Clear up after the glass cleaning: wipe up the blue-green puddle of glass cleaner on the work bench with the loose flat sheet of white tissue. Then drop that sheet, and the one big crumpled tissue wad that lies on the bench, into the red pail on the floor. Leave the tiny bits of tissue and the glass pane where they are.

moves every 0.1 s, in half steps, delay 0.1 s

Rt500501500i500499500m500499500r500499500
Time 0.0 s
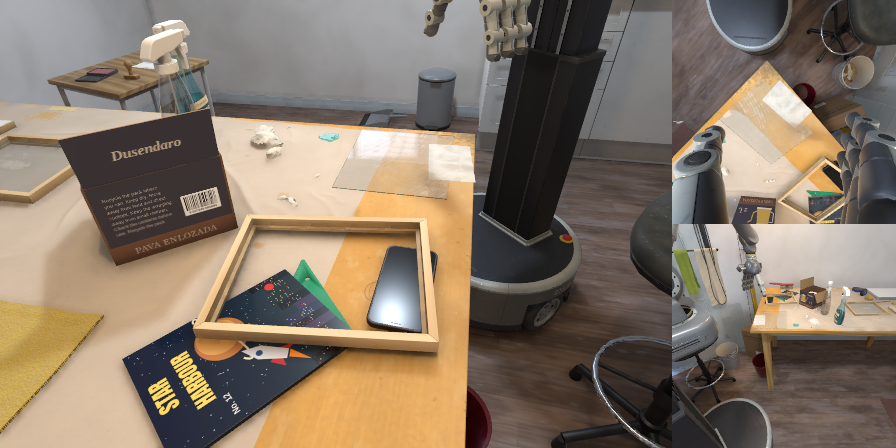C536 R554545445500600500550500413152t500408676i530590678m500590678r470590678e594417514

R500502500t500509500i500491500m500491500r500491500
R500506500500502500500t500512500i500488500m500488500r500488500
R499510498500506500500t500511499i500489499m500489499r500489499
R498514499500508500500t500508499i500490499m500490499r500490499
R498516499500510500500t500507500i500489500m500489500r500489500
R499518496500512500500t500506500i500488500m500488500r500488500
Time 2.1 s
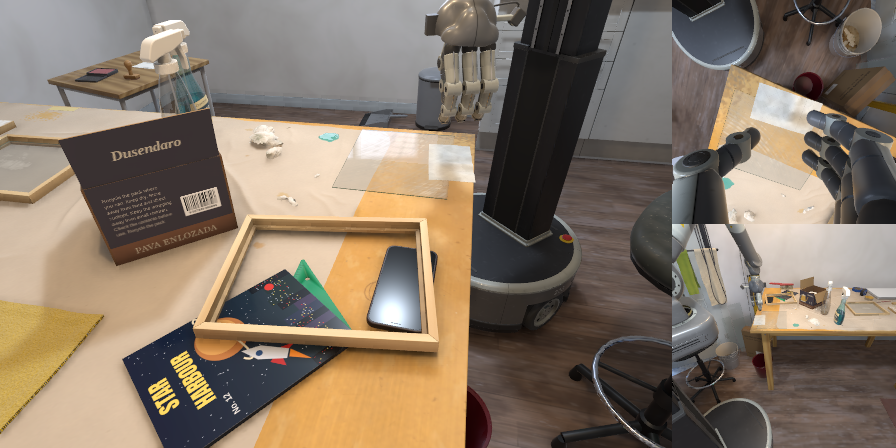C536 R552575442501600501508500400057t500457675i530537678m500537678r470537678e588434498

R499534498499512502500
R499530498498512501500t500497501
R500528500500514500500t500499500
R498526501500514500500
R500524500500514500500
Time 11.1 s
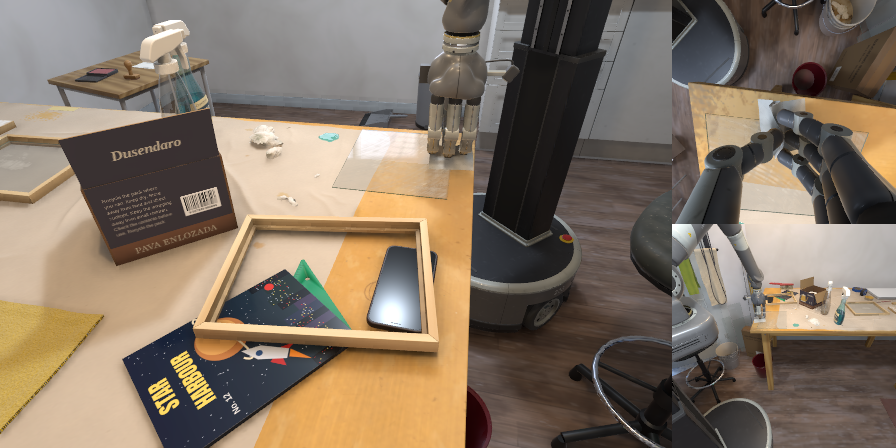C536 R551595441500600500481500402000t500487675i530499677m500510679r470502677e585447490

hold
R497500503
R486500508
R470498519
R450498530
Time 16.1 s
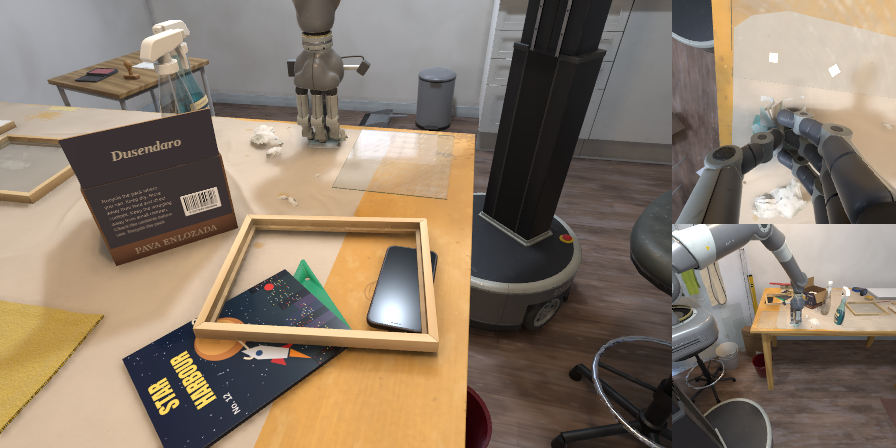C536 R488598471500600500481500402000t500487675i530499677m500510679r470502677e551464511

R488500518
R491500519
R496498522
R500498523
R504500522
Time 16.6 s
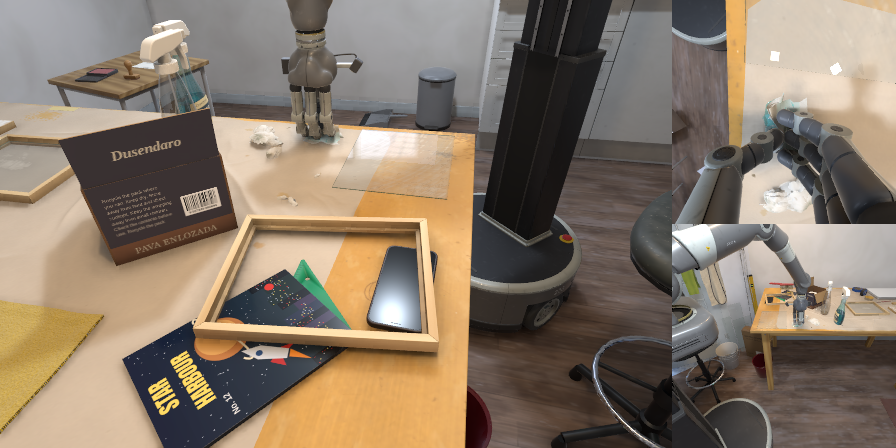C536 R485598476500600500481500402000t500487675i530499677m500510679r470502677e549463514

R507500519
R511500518
R517500516
R520500513
R521500507
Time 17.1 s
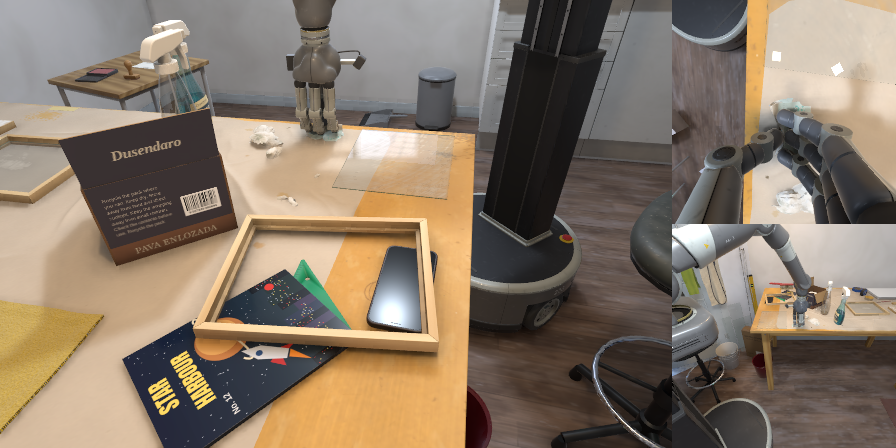C536 R488598481500600500481500402000t500487675i530499677m500510679r470502677e549460516

R521500503
R522500498500500500500
R519500495
R518500491
R517498485
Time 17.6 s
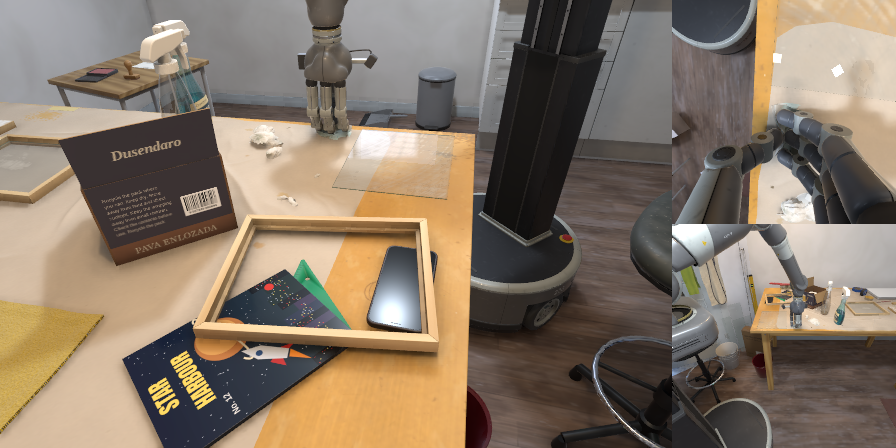C536 R494598482500600500481500402000t500487675i530499677m500510679r470502677e551456516

R514500482
R507500479e511504480
R503500479e510506483
R498500478
R493500481
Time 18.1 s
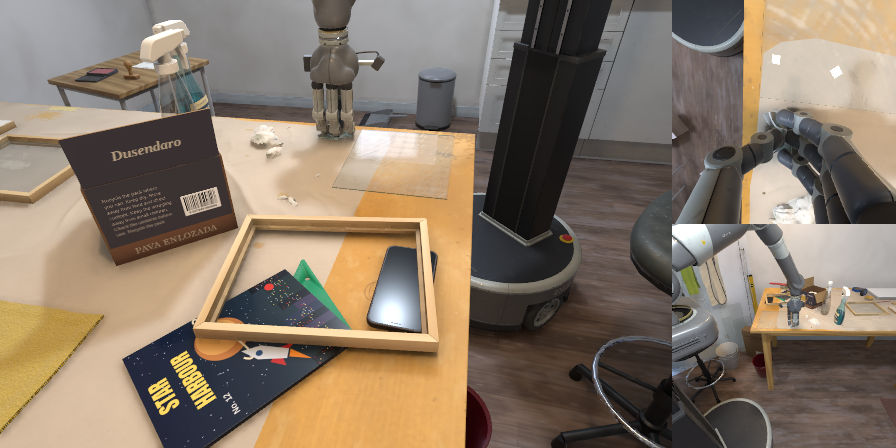C536 R497598477500600500481500402000t500487675i530499677m500510679r470502677e554456512

R486498485
R482500488
R481500493
R479500497
R478500504
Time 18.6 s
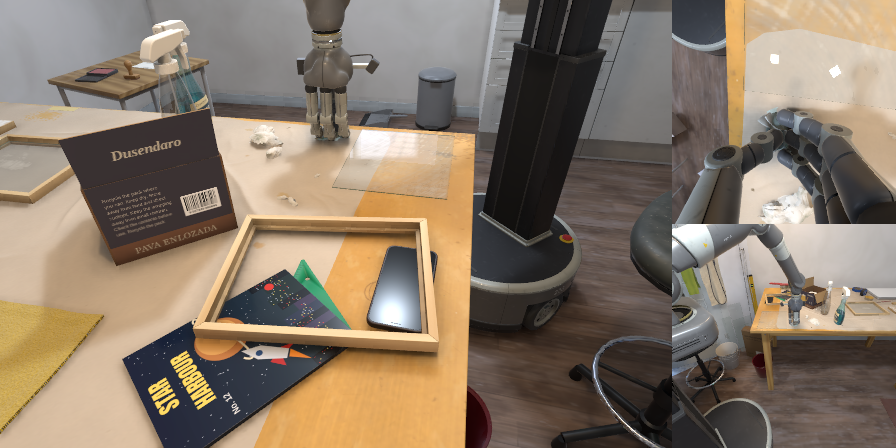C536 R493598473500600500481500402000t500487675i530499677m500510679r470502677e553460511

R482500511
R486500516
R491500519
R499500519
R505498519
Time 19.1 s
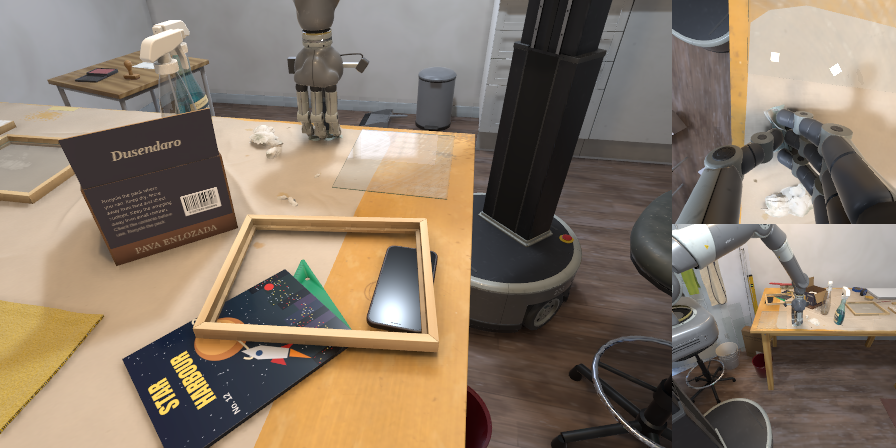C536 R488598476500600500481500402000t500487675i530499677m500510679r470502677e550461513

R513498517
R518500512
R519500501
R519500493
R513500488
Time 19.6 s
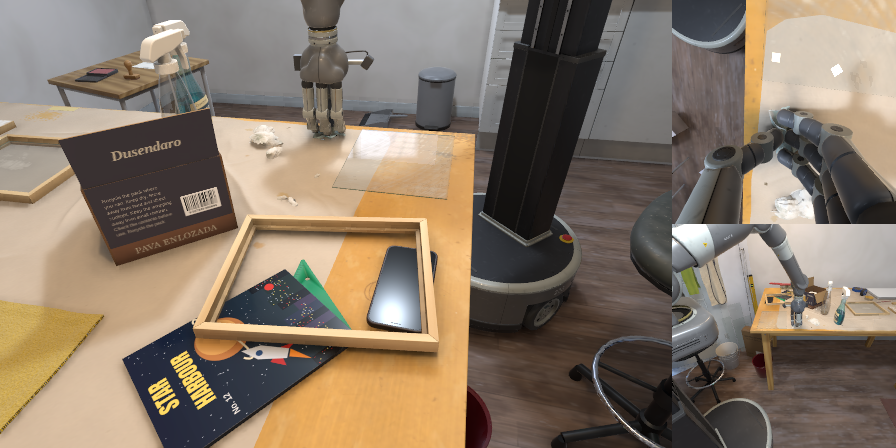C536 R492598479500600500481500402000t500487675i530499677m500510679r470502677e551458514

R506500484
R501500496
R500500508
R500500516
R500500516
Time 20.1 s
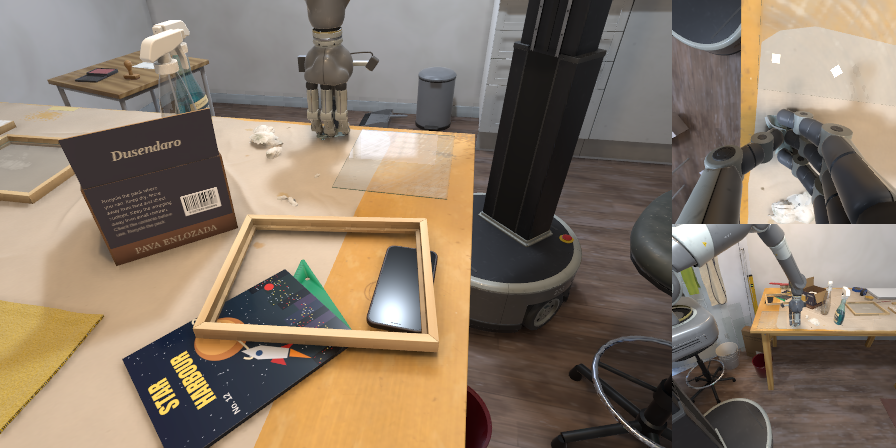C536 R494598478500600500481500402000t500487675i530499677m500510679r470502677e552457513

R500500516
R501500518
R499500519
R498500517
R500500516
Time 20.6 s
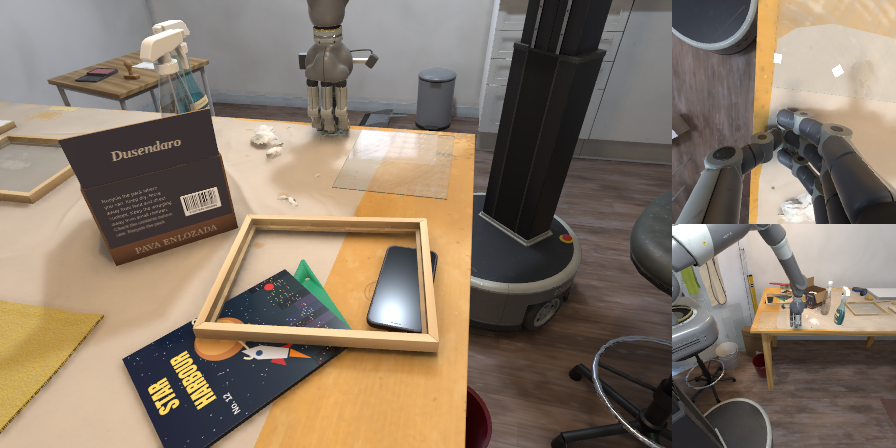C536 R494598483500600500481500402000t500487675i530499677m500510679r470502677e551456516

R500500515
R500500508
R501500504
hold
hold
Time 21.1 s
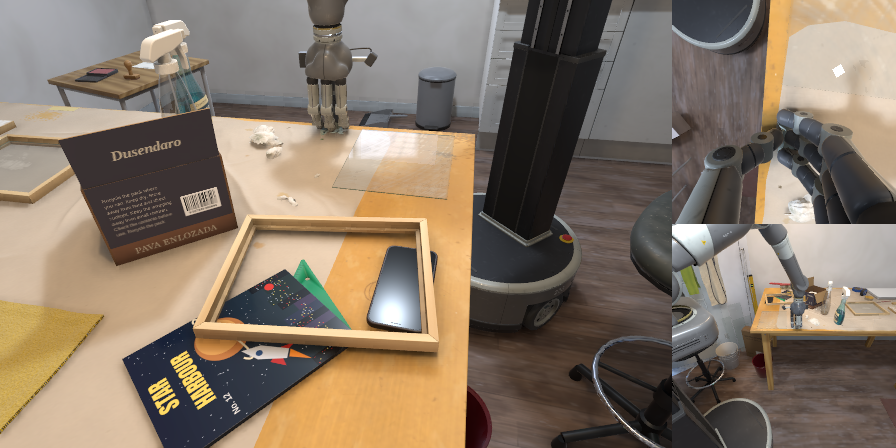C536 R494598486500600500481500402000t500487675i530499677m500510679r470502677e551455517

hold
R498500494
R496500486
R496500485
R496500485
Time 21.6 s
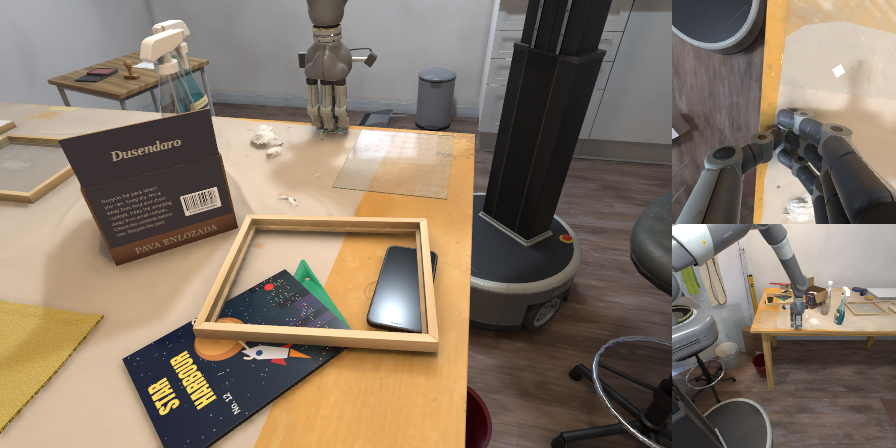C536 R493598484500600500481500402000t500487675i530499677m500510679r470502677e551456516

R498500484
R498498484
R496500485
R496500485
R496500485
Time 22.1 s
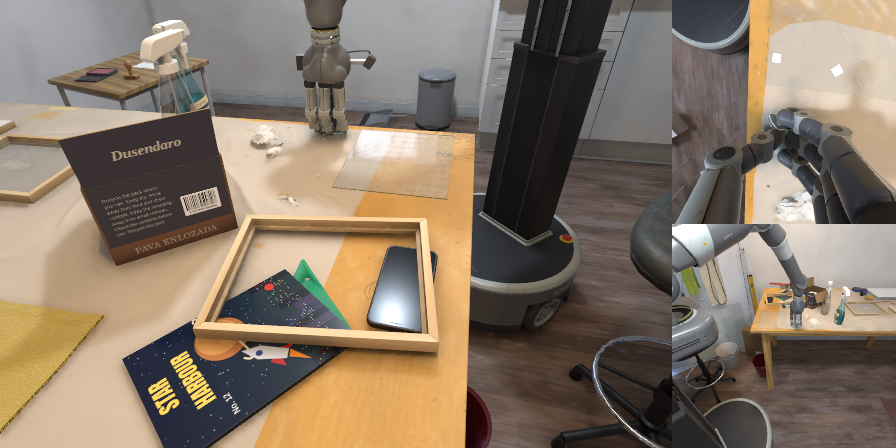C536 R492598480500600500481500402000t500487675i530499677m500510679r470502677e551458514

R498500484
R498500484
R496498485
R496500485
R498500484
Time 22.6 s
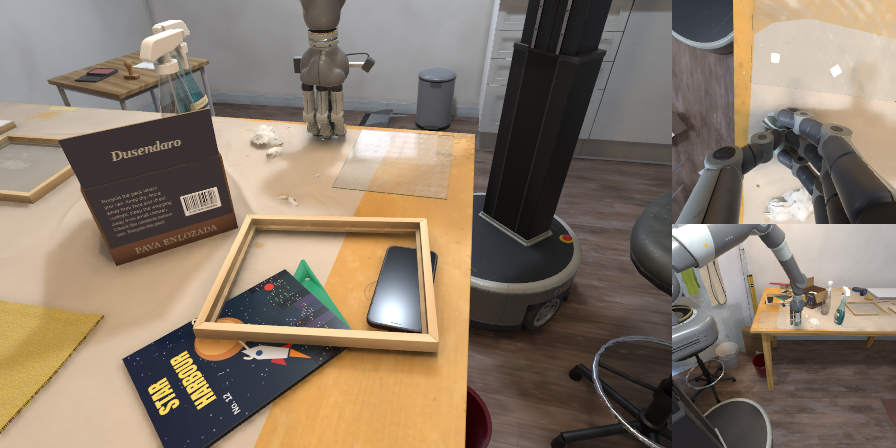C536 R491598476500600500481500402000t500487675i530499677m500510679r470502677e551460512

R498500484
R498500486
R496500486
R496500485
R496500485
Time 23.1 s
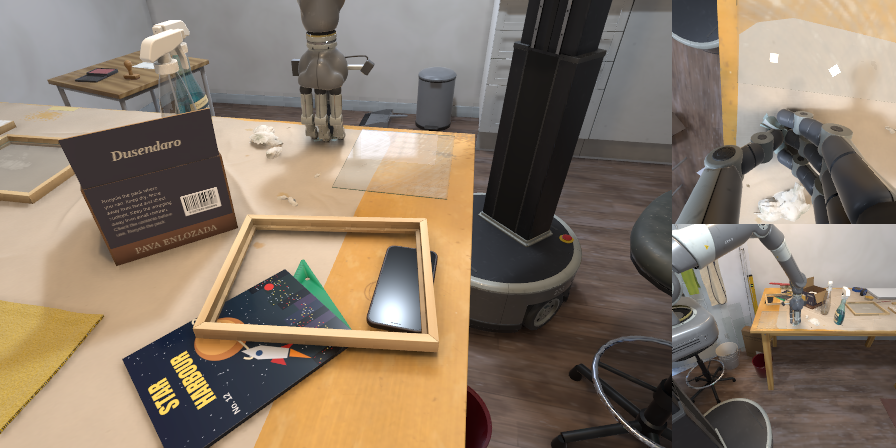C536 R491598471500600500481500402000t500487675i530499677m500510679r470502677e552462510

R496498485
R498500484
R498500484
R498500484
R496500485
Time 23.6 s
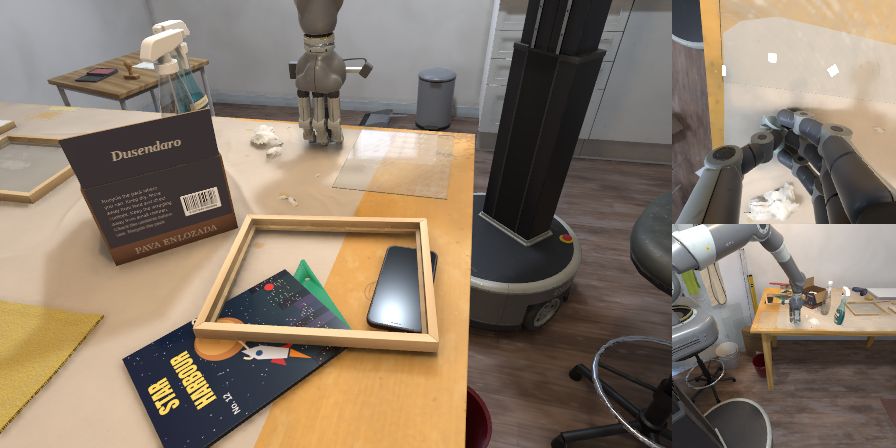C536 R490598467500600500481500402000t500487675i530499677m500510679r470502677e552465508

R496500485
R496500486
R496500486
R496496486
R497476490
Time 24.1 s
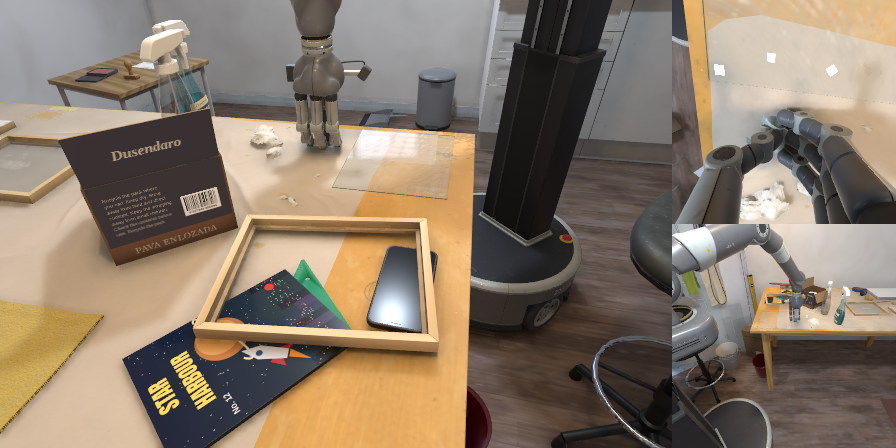C536 R489598463500600500481500402000t500487675i530499677m500510679r470502677e552468507

R496452499
R489430511
R479418520
R466424528
R459438532
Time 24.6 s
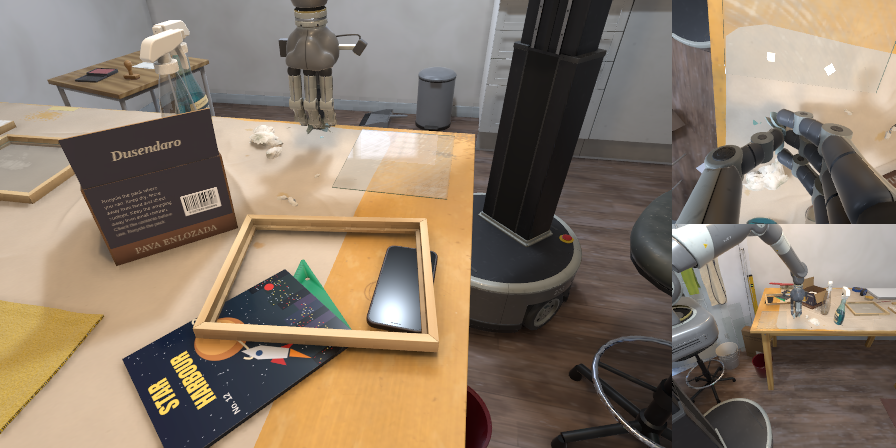C536 R486584464499600500481499402000t500487675i530499677m500510679r470502677e554459509

R464458528
R473474522
R487488512
hold
hold
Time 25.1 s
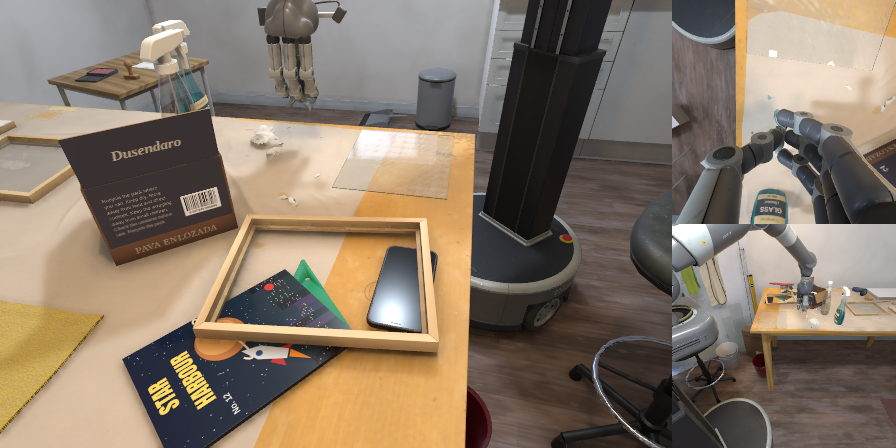C536 R478573470500600500481500402000t500487675i530499677m500510679r470502677e552456514

hold
hold
hold
hold
hold
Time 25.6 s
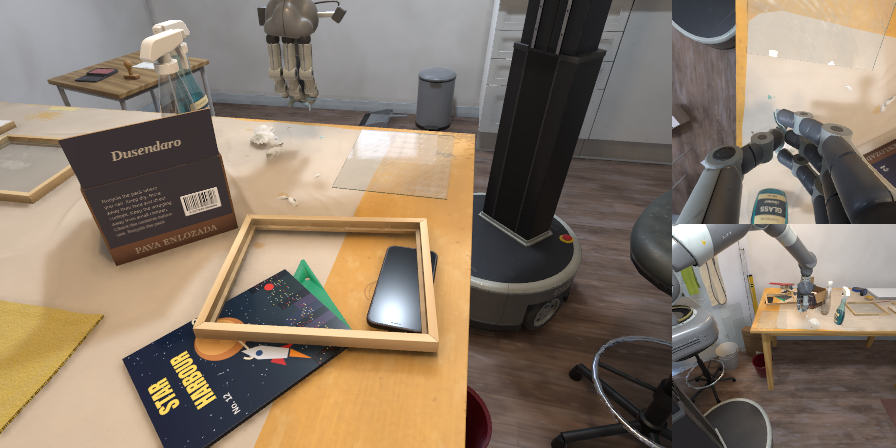C536 R478573470500600500481500402000t500487675i530499677m500510679r470502677e552456514

R501502502
R506510509
R513520517
R521530525
R528542534
